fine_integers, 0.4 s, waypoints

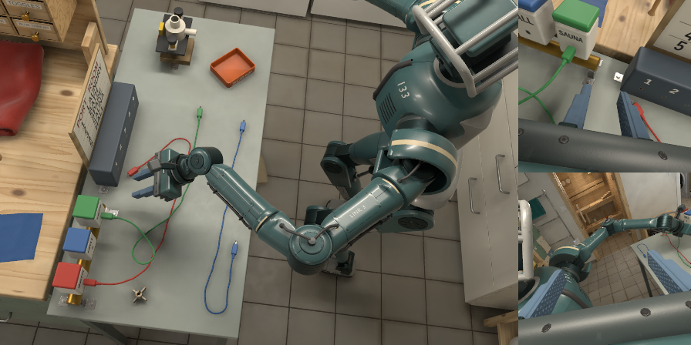R 303 -81 1304, -14 98 -17, 98 11 -17, 110. L 645 420 993, 72 30 -62, 37 -93 -1, 36. Base. Camera 319 807 2098, 5 -43 -90, -95 -31 9
30332,-8062,130412,-13135,-12717,-9037,11000,64478,42024,99252,-26374,-4962,-12665,3580,0,0,0

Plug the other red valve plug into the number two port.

30334,-8057,130434,-13136,-12717,-9038,11000,66771,31887,93883,-24341,-8058,-12301,3580,1,2,1
